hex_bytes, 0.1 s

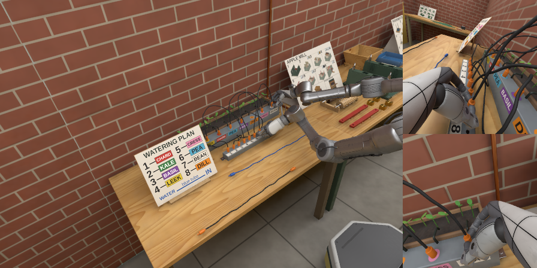R 356 908 1462, -72 67 -17, -20 4 98, 4, tips 17 34 122, 19 59 123, 7 49 68, -11 47 60. L 237 947 1233, -57 65 50, 63 -4 77, 2, tips 18 -38 122, 19 -63 123, 7 -48 67, -11 -46 60. Base. Camera 1003, -7 60 80, 99 12 0

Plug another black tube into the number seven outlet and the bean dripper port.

800800800800800800FFF80080E8018007F37F4800800800800800800800800800800800800FFF8007D97E780081A7E7800800800800800800800800800
